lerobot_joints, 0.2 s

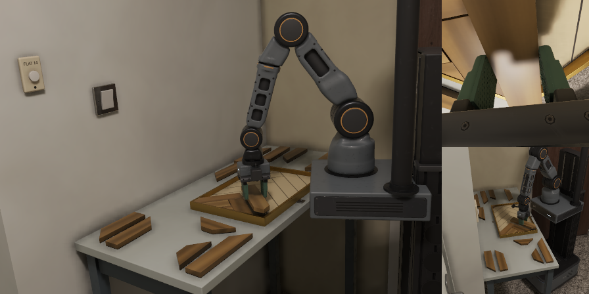R joints -5 26 138 0 16 74, 357 28 60, 0 0 -100, -93 -37 0, 48. Torso joints 533. Base. Camera 145 1382 602, 22 -94 -27, -98 -21 -7
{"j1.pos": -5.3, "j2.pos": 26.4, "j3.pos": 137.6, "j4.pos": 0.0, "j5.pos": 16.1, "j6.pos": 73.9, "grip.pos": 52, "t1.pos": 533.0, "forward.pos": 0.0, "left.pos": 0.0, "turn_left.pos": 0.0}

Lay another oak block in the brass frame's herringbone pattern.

{"j1.pos": -5.4, "j2.pos": 26.5, "j3.pos": 137.6, "j4.pos": -0.6, "j5.pos": 15.8, "j6.pos": 74.6, "grip.pos": 41, "t1.pos": 533.0, "forward.pos": 0.0, "left.pos": 0.0, "turn_left.pos": 0.0}
